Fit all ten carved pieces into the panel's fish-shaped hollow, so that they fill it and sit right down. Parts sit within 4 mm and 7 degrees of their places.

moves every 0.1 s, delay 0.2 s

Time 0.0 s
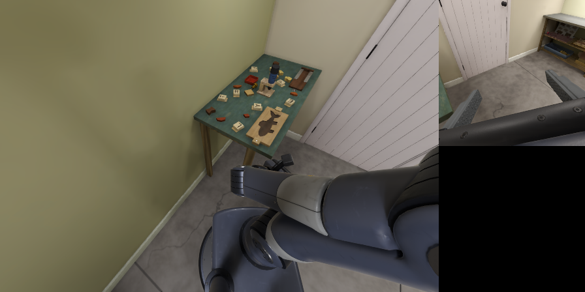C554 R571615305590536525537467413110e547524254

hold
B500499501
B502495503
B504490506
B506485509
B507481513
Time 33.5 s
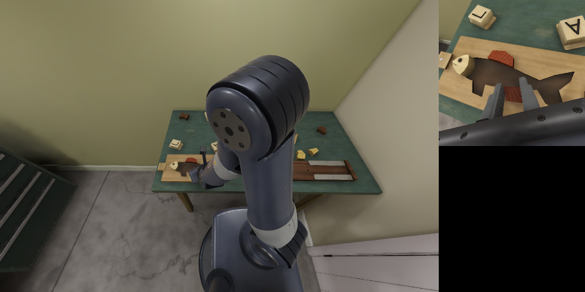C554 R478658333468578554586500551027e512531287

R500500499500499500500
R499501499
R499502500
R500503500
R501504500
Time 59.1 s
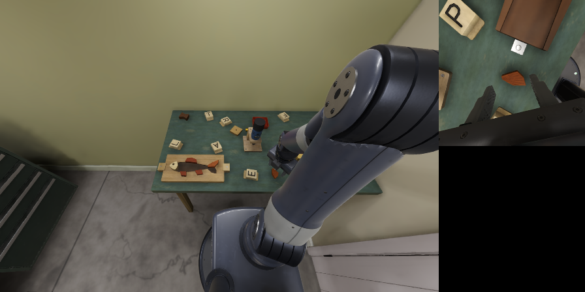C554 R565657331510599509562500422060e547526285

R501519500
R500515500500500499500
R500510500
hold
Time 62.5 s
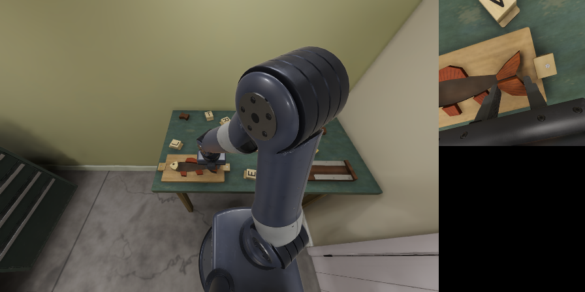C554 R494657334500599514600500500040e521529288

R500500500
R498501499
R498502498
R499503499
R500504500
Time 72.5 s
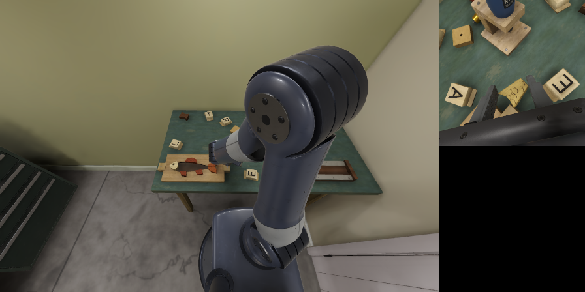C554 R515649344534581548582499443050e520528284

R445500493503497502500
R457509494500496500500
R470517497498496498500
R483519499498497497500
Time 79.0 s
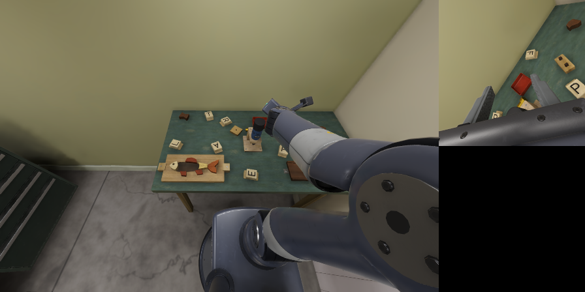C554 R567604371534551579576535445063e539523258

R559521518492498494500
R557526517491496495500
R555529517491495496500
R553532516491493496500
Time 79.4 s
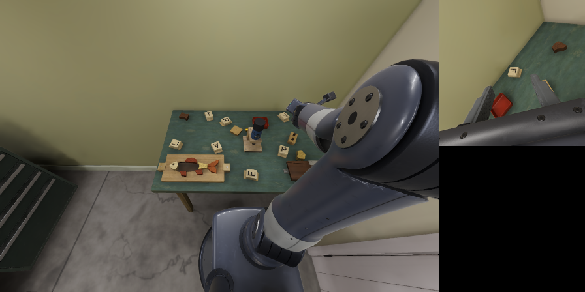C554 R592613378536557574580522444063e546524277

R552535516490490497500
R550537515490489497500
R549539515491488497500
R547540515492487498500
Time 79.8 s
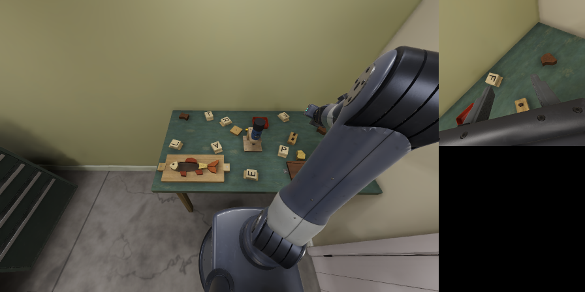C554 R614628385529566569588510454063e562532294

R546541514492486498500
R545541513493489497500
R542539513495493497500
R532531511497496498500
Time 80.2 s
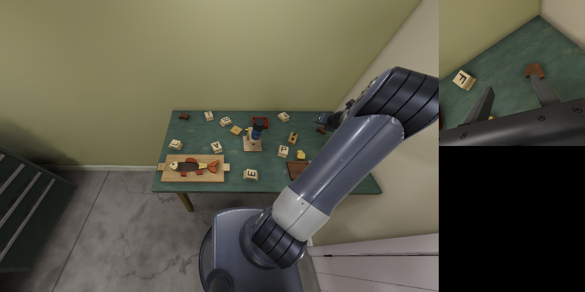C554 R635645392518573565596502471063e581547307

R521520507
R511509504
hold
hold
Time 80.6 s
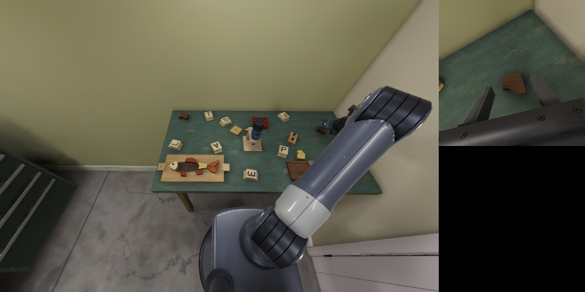C554 R645656396517575564597500475063e590557312

hold
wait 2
R499499499
R498499499
hold
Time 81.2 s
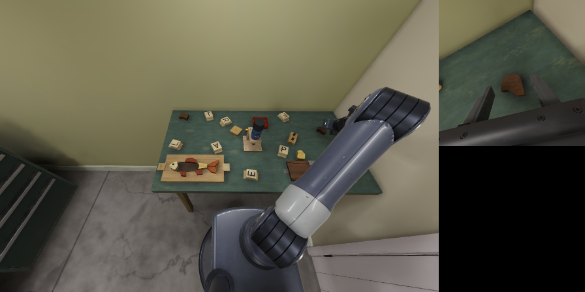C554 R645655396517575564597500474063e590557312

hold
R500499499
hold
R499501501
R499505504
R499509506501501500500
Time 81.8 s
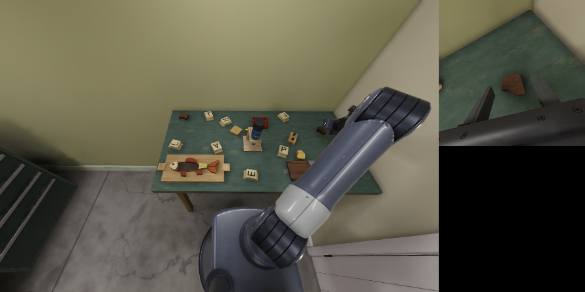C554 R645656396517575564597500474063e590557313

R498513505
R498513502
R499509500
R500504500
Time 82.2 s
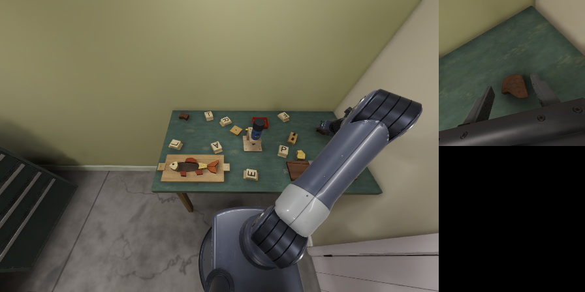C554 R645661398518574564596500473063e591561315

R500501500
hold
R499499499
hold
R499499499500500500466
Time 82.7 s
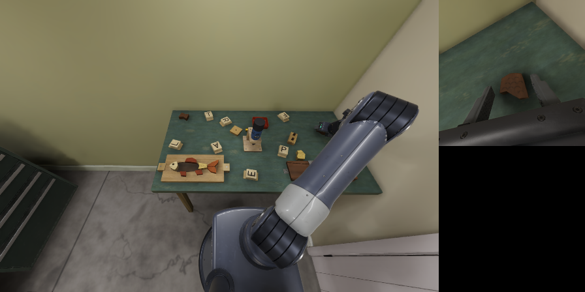C554 R645662398518574564596500473063e591561316

hold
hold
hold
hold
hold
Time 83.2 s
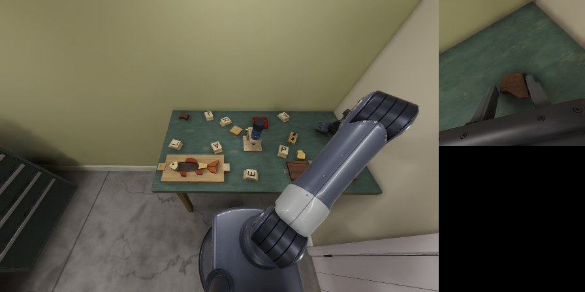C554 R645662398518574564596500473044e591561316

hold
hold
R500492500
R499484499
R492482493
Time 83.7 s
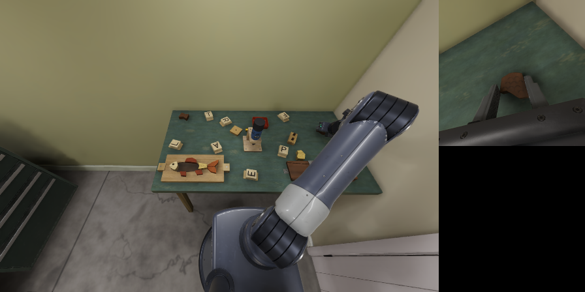C554 R645661398518574564596500473043e591561315

R483483487500501501500
R470483478500505504500
R458483469499509506500
R451484465500514506500
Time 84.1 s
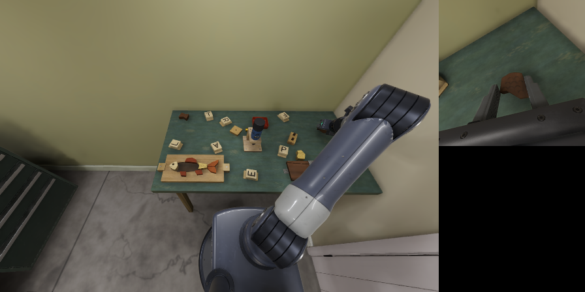C554 R637654393518575564595503470043e585552310

R449487465501518506500
R448490465501520505500
R448491466501519504500
R448492469501517503500
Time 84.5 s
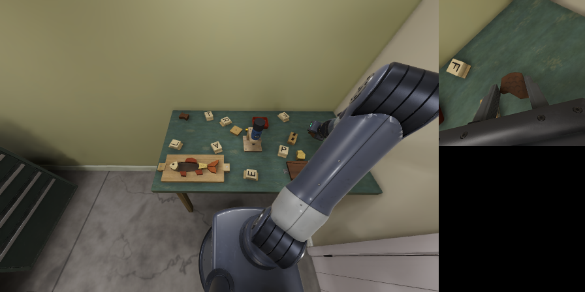C554 R616648378527576559584511447043e569537301

R448493470500515502500
R446495470500513502500
R445496471500512501500
R443496473500510500500
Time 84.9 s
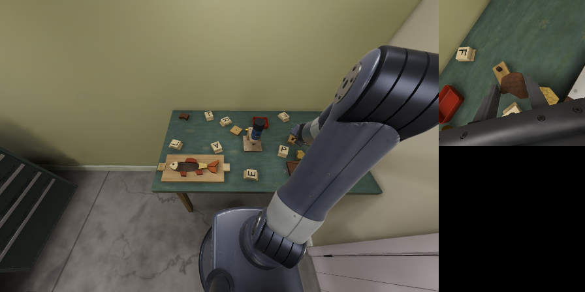C554 R593644364538576552569514429043e552529291

R442496474499508500500
R442497475499506500500
R441499477499504499500
R439500480498502498500
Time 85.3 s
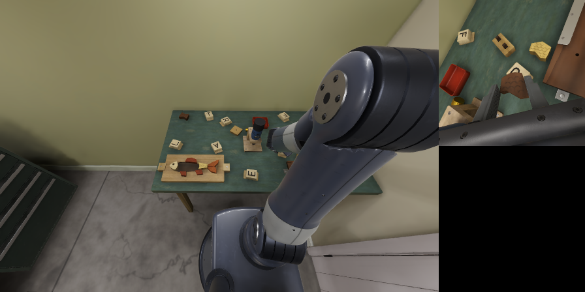C554 R568642352545576546560513421043e540525282

R439500482497501498500
R439501484497502497500
R438503486498503496500
R438504489498505496500
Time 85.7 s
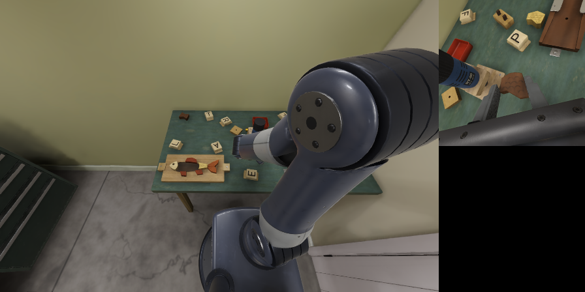C554 R542642343550575543558508419043e531525280

R438505491498509497500
R438507493498513497500
R437508495499517498500
R438509497499520499500
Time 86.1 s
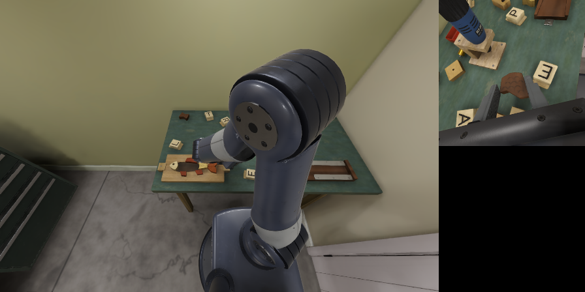C554 R516644339560573534547502412043e514530288

R437510499498522500500
R438511500498518502500
R441512500499512503500
R452511498500506503500
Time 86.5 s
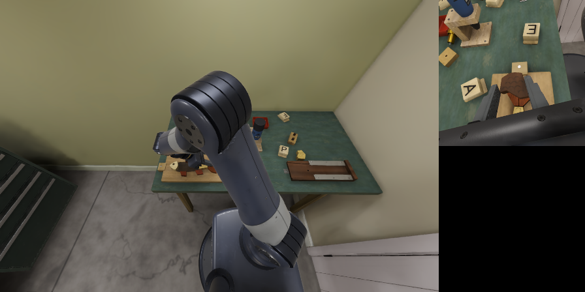C554 R489648337568573513519500402043e495542296

R467509498500500502500
R483505499
hold
R500500500
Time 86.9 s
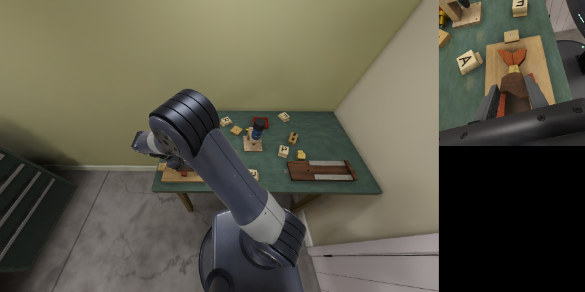C554 R474651337566574510515500401043e486549298

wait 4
R502500500
hold
hold
hold
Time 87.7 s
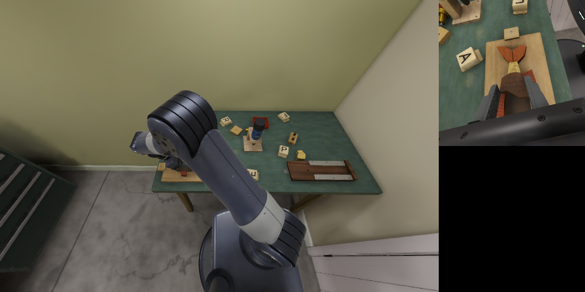C554 R474652337566574510515500401043e486550298

R500500500
R498501500
R497502500
R498503500
R500504500
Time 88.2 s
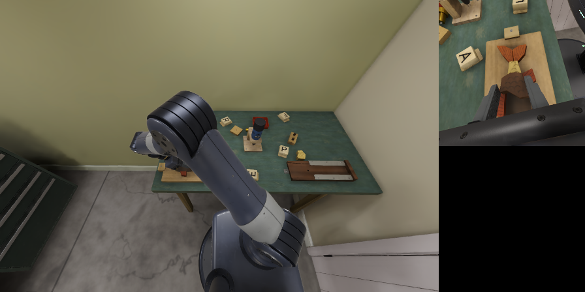C554 R473652337566574510515500401043e485550298

R501505499
R501505499
R501505500
R501505500
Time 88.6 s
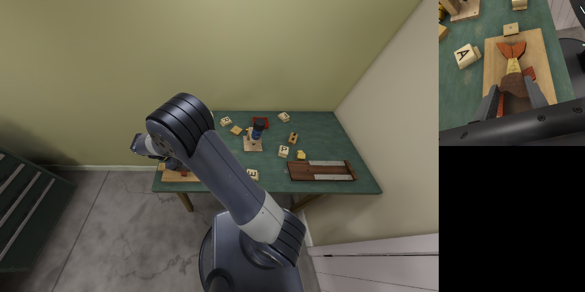C554 R473655337566574510515500401043e484552298

R501505500
R501504500
R501504500
R502505500
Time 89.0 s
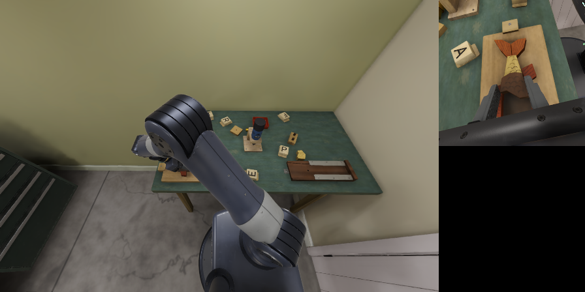C554 R473657337566574510515500401043e483553299

R502505499
R502504499
hold
hold
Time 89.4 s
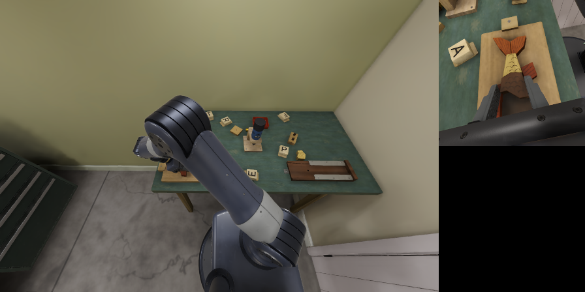C554 R473659337566574510515500401043e483554300

R501500500500501501510
hold
hold
R501500499
hold
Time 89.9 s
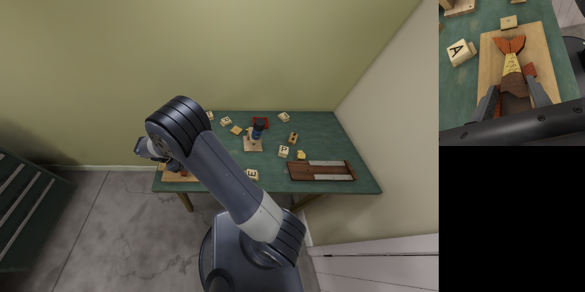C554 R473659337566575510514500401053e483554300

hold
R501492500500500500504
R503485500
R511483500500501500500
R523484501500502500500
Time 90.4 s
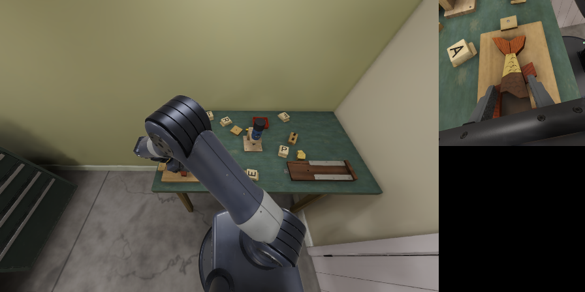C554 R473657337566575510514500401057e484552299

R541486503499500500500
R556487504498498499500
R563488502497496499500
R565490500497494499500
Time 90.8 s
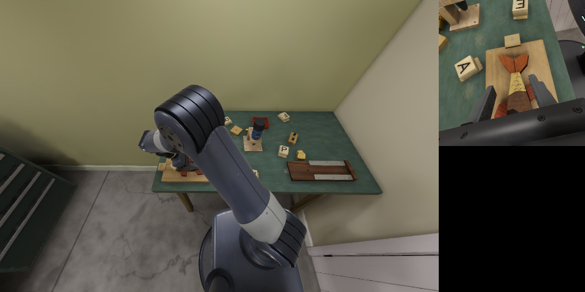C554 R486651338566575509514499401057e495544298

R565492498497494499500
R564493496497496500500
R565495495497498501500
R566496496498500501500
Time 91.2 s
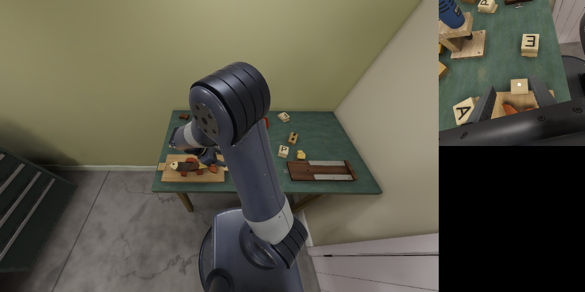C554 R514647338566574510522494403057e511534295

R565497497499503502500
R565498499499505502500
R566499502501507502500
R565500506502509502500
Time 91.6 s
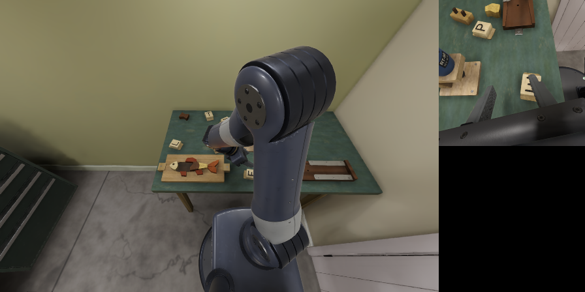C554 R542646337564577506520492402057e527529293

R564501510503509502500
R563502515504508502500
R562504519504506501500
R562506523504504500500
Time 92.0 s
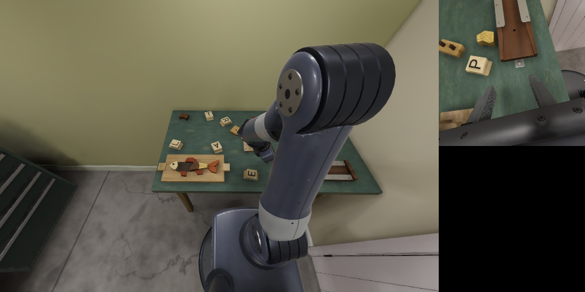C554 R570646340561579501508495400057e539529295

R559510526503503499500
R556513526503503499500
R543516519502503500500
R527515511500503500500
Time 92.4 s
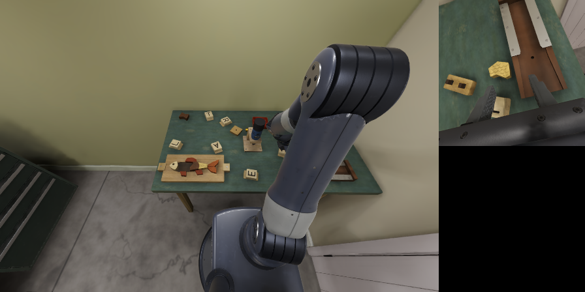C554 R596650350560580500501500400057e551534305

R513509506
R504503502
hold
hold
